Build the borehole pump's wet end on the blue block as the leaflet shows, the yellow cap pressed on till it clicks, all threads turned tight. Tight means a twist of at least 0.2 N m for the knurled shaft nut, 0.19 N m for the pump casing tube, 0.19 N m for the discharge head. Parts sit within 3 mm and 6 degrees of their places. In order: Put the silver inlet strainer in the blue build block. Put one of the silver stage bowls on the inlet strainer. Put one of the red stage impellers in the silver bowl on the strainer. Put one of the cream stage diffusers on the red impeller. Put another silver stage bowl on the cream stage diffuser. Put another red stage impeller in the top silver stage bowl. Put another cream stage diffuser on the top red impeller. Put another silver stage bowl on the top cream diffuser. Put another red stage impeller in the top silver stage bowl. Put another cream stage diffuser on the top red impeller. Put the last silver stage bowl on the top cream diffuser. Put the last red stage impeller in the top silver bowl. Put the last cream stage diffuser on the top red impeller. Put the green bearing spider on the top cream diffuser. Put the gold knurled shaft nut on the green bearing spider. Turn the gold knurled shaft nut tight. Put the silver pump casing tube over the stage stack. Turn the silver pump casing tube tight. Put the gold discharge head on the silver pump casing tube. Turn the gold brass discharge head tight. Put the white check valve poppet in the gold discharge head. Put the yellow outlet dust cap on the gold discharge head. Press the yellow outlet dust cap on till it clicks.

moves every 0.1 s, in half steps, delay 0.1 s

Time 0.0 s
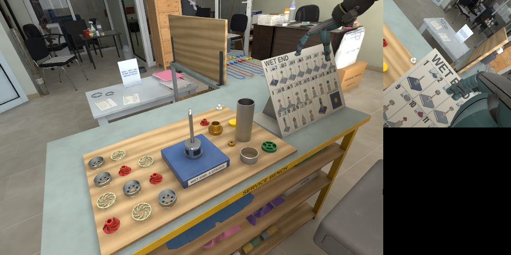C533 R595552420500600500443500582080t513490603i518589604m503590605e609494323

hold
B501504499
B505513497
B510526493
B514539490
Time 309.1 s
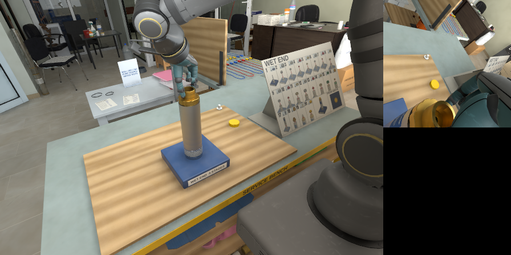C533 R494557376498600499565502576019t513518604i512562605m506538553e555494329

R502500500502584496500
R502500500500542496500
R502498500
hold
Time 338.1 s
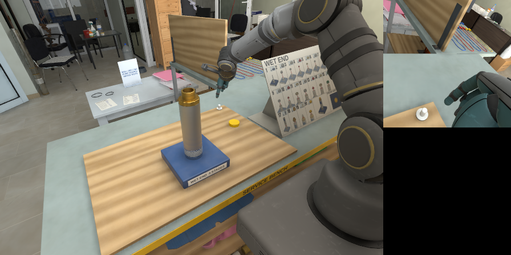C533 R525596453473595514546500589032t512508604i512570606m506536562e564515361

R522556553
R513532531502506504500
R507514516
hold
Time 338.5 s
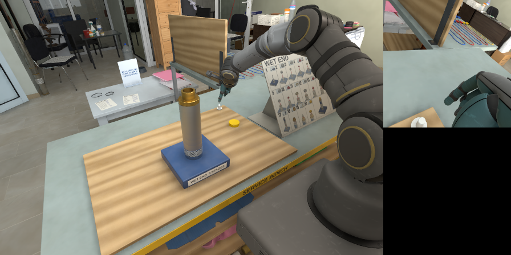C533 R528605462471594517550500586032t512508604i512570606m506536562e564526367

R500500502
hold
hold
R496512504t500506500i500495500
R492526508t500511500i500490500
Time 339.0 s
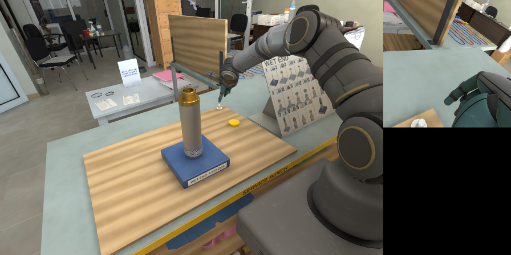C533 R529605462471594517551500586032t512508604i512570606m506536562e563527368

R488542512t500508500i500492500e493540516
R487552515t501507499i501494499m500500499
R487550515t501500500i500496500m499500500
R488544512i500497500
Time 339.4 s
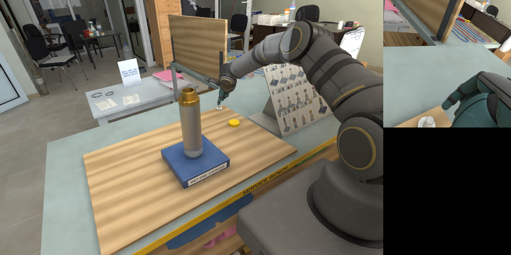C533 R527612464471594517551500586018t513518604i513561605m506536562e562532370

R492530508t500507499i501490498m500500499
Rt500501500i500499500m500500501
Rt500504499i500496499m500500501
Rt499499501i499504501m500500501
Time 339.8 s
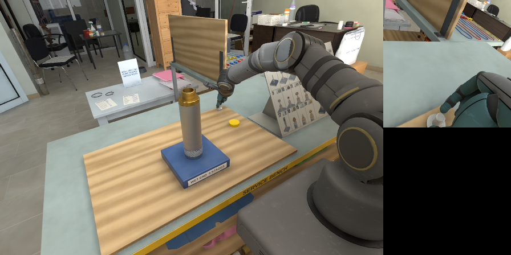C533 R525616465471594517551500586012t513521604i513556605m505536562e560537371

hold
Rt500499501
Rt500505500i500495500
Rt500507500
Ri500494500
Rt500505500i501494500
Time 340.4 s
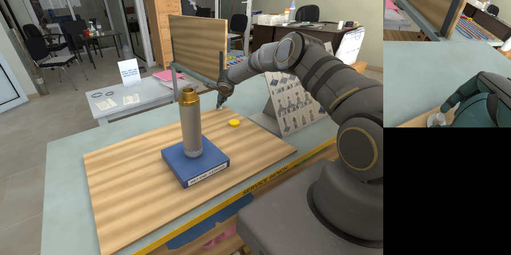C533 R525617465471594517551500586009t513523605i513555606m505536562e560537371

Rt500505500i501494500
Rt500505500i501494500
Rt500501499i500497499
Rt501505498i501495498m500500499
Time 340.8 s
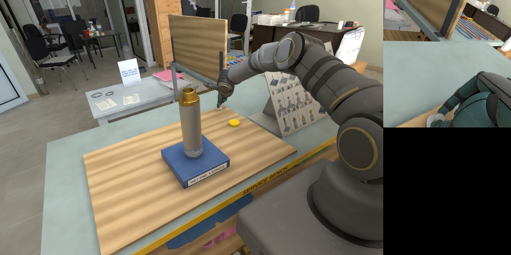C533 R525617465471594517551500586002t513528605i513550606m505536563e560537371

Rt501509497i501491497m500500497
Ri501492497
Rm500500497
Rm500500497
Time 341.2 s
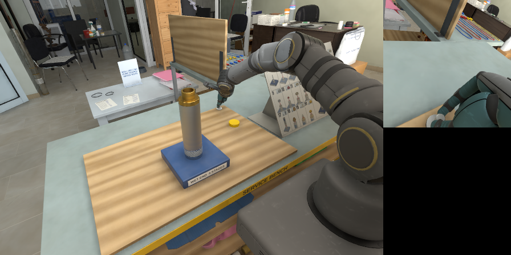C533 R525617465471594517551500586001t513528604i513548606m505536560e560537371

hold
Rm500500497
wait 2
R500478500m500500498
R500452496
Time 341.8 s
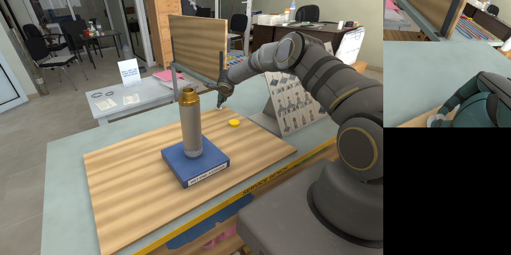C533 R525617465471594517551500586001t513528604i513548605m505537556e560537371

R495418482500496500500
R489392464500494500500m500501498
R482380443500492500500
R475378427500490500500e524394443
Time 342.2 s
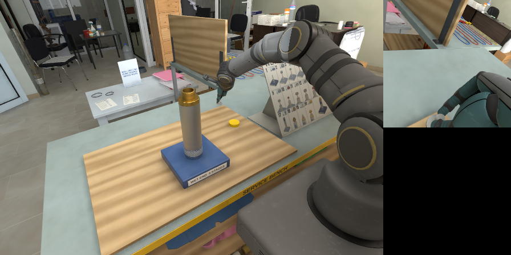C533 R525606463470594517549500587001t513528604i513548605m505537554e562529369

R473382417500488500500
R470382413500488500500
R470382411498488500500
R470382411498488500500
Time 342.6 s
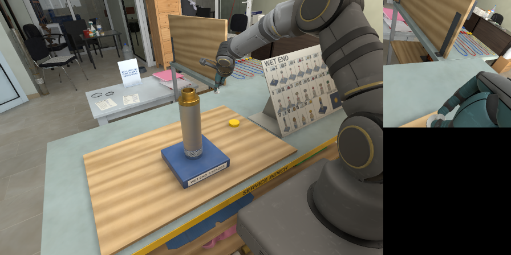C533 R520587451469594516544500590002t513528604i513548605m505538553e565513359

R470384411498488500500
R470386411498488500500
R466390405498486498500
R464398399498486498500
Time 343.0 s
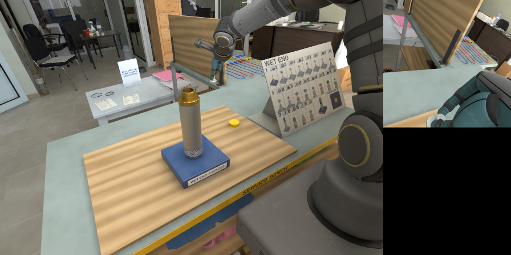C533 R516568437468594514539500592001t513528604i513548605m505538553e567500346

R462410389500486500500
R459424380500486500500
R455444372498486500500
R453460368498486500500
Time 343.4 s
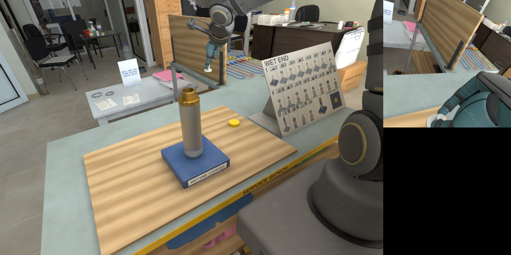C533 R510553420467594511532499595001t513529604i513548605m505538553e567493329

R450478364498486500500
R450490362498486500500
R452500362498488500500e483504383
R455504370498488500500
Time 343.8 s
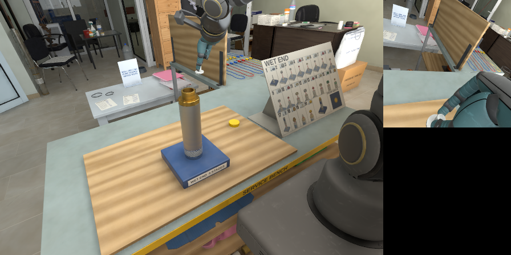C533 R502548398467594509524500597001t513529604i513548605m505538553e565490310

R464506391
R473504419498492500500
R484502455
R493500478
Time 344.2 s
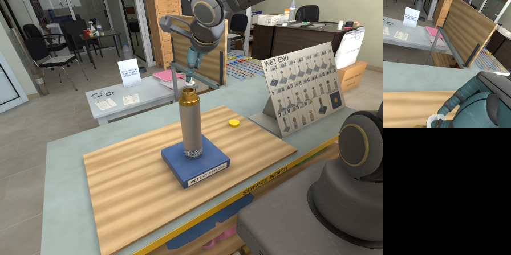C533 R495549379466594507519500598001t513529604i513548605m505538553e563491295

R498500494
hold
hold
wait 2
R500500504
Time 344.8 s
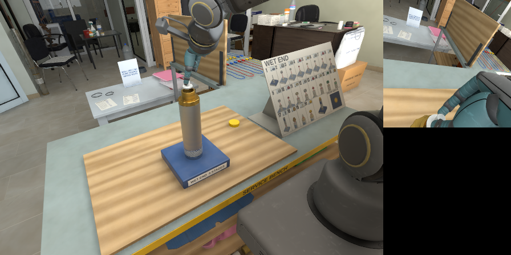C533 R494549376466594506518500598001t513529604i513548605m505538553e564491294

hold
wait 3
R502500504
R502502504
R502504504
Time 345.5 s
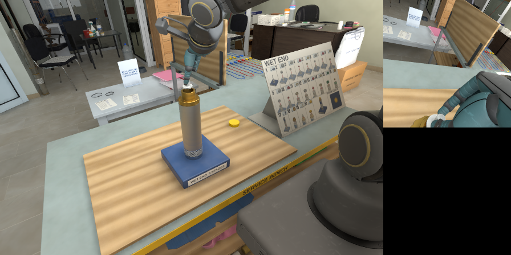C533 R494549376466594506518500598001t513529604i513548605m505538553e564491294

R502508502
R502512502
R502514502
R502514502
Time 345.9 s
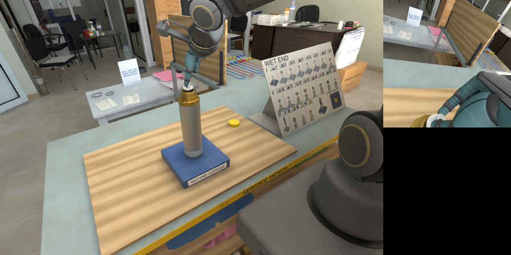C533 R494550376466594506518500598001t513529604i513548605m505538553e563491294

R500512502
R500512502
R500498502
hold
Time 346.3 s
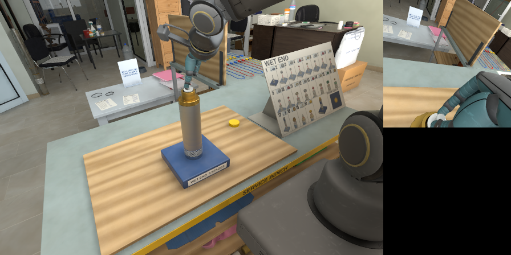C533 R494552376466594506518500598002t513528605i514547605m505538553e563491294

R502496504
hold
hold
hold
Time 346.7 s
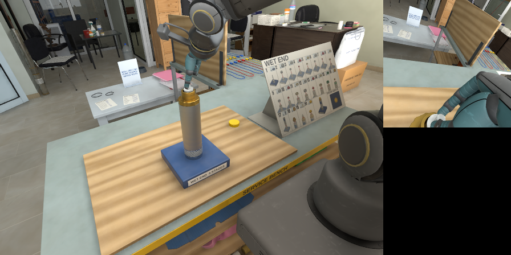C533 R494551376466594506518500598002t513528605i513548605m505538553e563491294

R500500502
hold
R498500500
hold
R498500500
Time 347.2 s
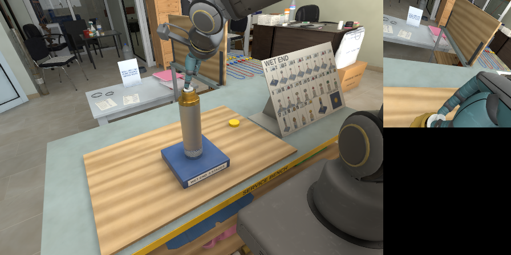C533 R494551376466594506518500598002t513528605i513548605m505538553e563491294

R498500500
R500500500
R502500498
R504500500
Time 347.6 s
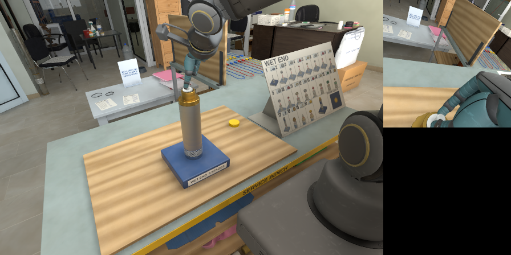C533 R494552376466594506518500598002t513528605i513548605m505538553e563491294

R504500502t501510497i501494498
R504500504
hold
hold
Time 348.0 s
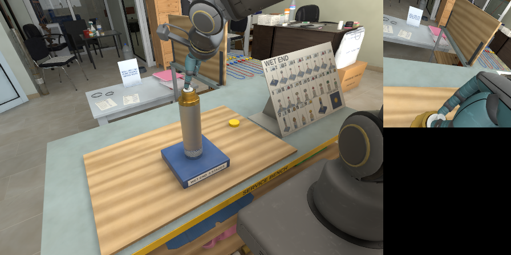C533 R494552376466594506518500598001t513529604i513548605m505538553e563491294

R498500502
hold
hold
hold
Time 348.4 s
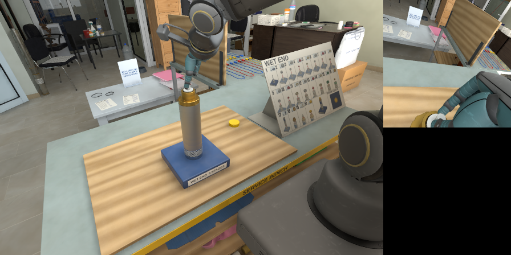C533 R494552376466594506518500598001t513529604i513549605m505538553e563491294

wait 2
R502502502
R502504502
R502506502
R500508502
R500510502
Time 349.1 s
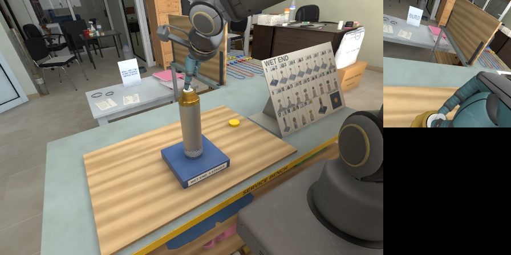C533 R494552376466594506518500598001t513529604i513549605m505538553e563491294

R500512502
R502512502
R502510502
hold
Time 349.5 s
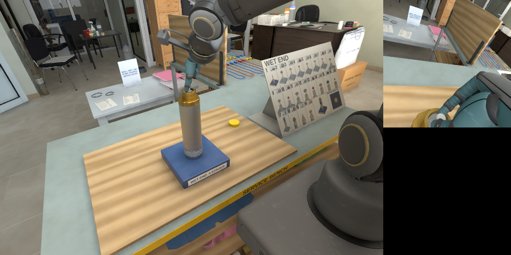C533 R494554376466594506518500598001t513529604i513549605m505538553e563491294

hold
hold
R500500502t500504499i501496499
R500498502t500499500i500499500
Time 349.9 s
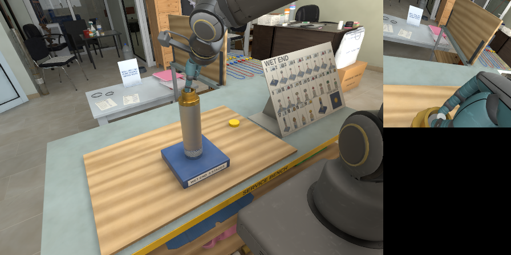C533 R494554376466594506518500598001t513530604i513549605m505538553e563491294

Ri500501500
R500496502t500498500i500502500
R500492502t500497500i500503500
R500486502t500496500i499504500
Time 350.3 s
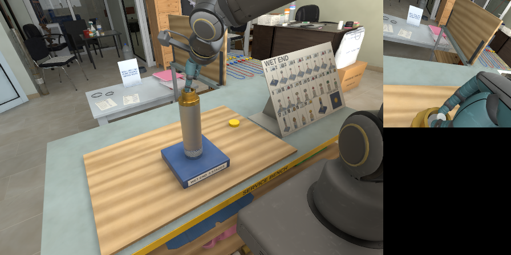C533 R494554376466594506518500598003t513528604i513550605m505538553e563491294

R502472506t500490500i499510500m500500502
R508462512t500486500i499513500m500498504
R530466537500504498500t500483500i500517500m500499506
R553480564500506494500t500485500i500515500m500500505
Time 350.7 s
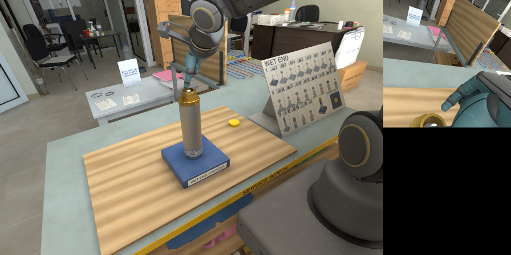C533 R495550377466594506518500598018t513517604i512561606m505537556e563491294

R574506587498510492500m500500505
R582530597498510492500
R582554595498510492500
R578572589498510492500m500500501
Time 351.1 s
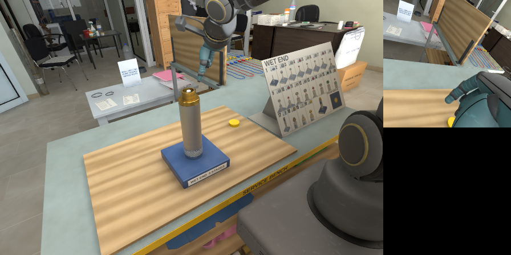C533 R506551390470595506523501597036t513506604i513574606m505536561e564490299

R571584583498510492500
R567594577498510494500
R563602574500510494500
R559606570500508494500
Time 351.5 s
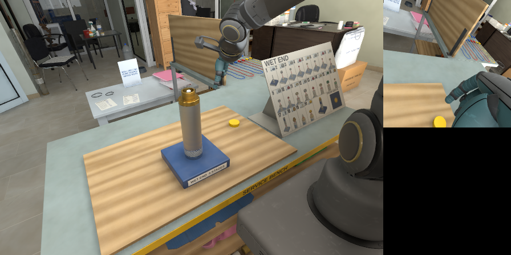C533 R518564403474596506528501596037t513505604i513574606m505536562e565490312

R555610566500508494500
R555612564498508492500
R555612564498508492500
R555612564500510492500
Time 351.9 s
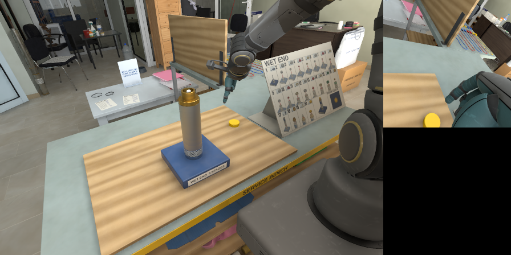C533 R527582414478597506533501594037t513505604i513574606m505536562e569493330

R555610564500510492500e508554598
R552604560500510494500
R544588550500508494500
R534566539
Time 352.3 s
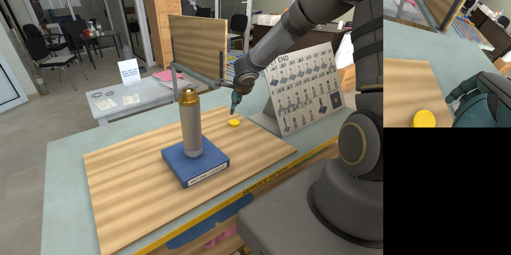C533 R536600424482598506538501593037t513505604i513574606m505536562e571501346

R519540523
R510518512
hold
hold
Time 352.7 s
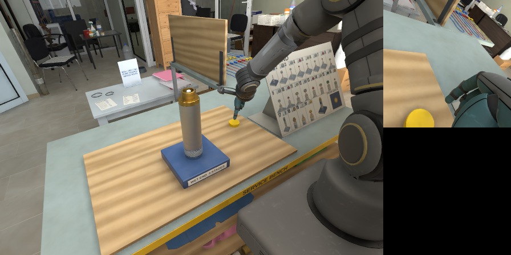C533 R539607427484598507539500592037t513505604i513574606m505536562e571506353

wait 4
R500498498
hold
hold
R500500500
hold
hold
R498514504
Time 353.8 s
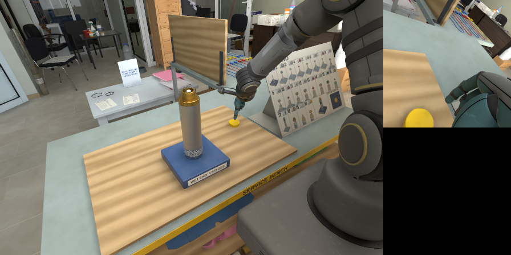C533 R539606427484598507539500592037t513505604i513574606m505536562e571506353

R494528506
R492546508
R490552508
R490552508
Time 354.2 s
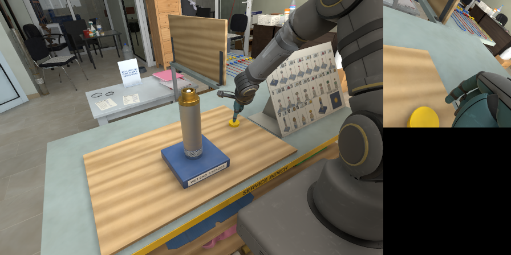C533 R538611428484598507539500592037t513505604i513574606m505536562e570508355

R492546508
R494532506
hold
hold
